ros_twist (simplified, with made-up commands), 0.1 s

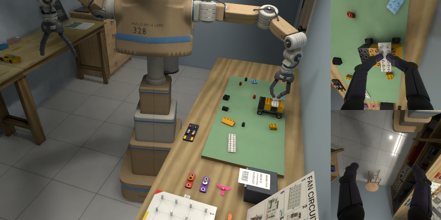R 404 -369 404, 0 0 -100, 0 100 0, 126, tips 0 -74 146, 0 74 147. L 186 675 121, -1 -9 -100, 25 96 -9, 6, tips 0 8 145, 0 -14 148. Base. Camera 1495 220 892, -82 -9 -57, -11 99 0

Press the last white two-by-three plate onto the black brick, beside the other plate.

right_twist: {linear: {x: 0.006, y: 0.002, z: -0.002}, angular: {x: 0.00, y: 0.00, z: 0.00}}
right_gripper: {position: 0.126}
right_thumb: {thumb_x: 0.000, thumb_y: 0.000, thumb_z: 0.000}
right_index: {index_x: 0.000, index_y: 0.000, index_z: 0.000}
left_twist: {linear: {x: 0.004, y: -0.001, z: -0.003}, angular: {x: 0.00, y: 0.00, z: 0.00}}
left_gripper: {position: 0.000}
left_thumb: {thumb_x: 0.000, thumb_y: 0.000, thumb_z: 0.000}
left_index: {index_x: 0.000, index_y: 0.000, index_z: 0.000}
cmd_vel: {linear: {x: 0.000, y: 0.000}, angular: {z: 0.00}}
